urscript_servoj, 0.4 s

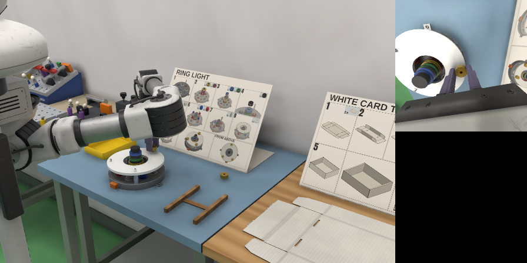R joints 57 100 -89 113 -80 87 -42, 692 5 81, 0 0 -100, 99 14 0, 26. Torso joints 593. Base. Camera -219 -927 668, 72 58 -38, 62 -78 -2
servoj([0.9864, 1.7498, -1.5544, 1.9751, -1.3995, 1.5154, -0.7258])
rq_move(195)
set_torso([0.593])
set_base([0.000, 0.000, 0.0000])

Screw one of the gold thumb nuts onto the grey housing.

servoj([0.9851, 1.8121, -1.6008, 1.9752, -1.3598, 1.4497, 0.1950])
rq_move(254)
set_base([0.000, 0.000, 0.0001])
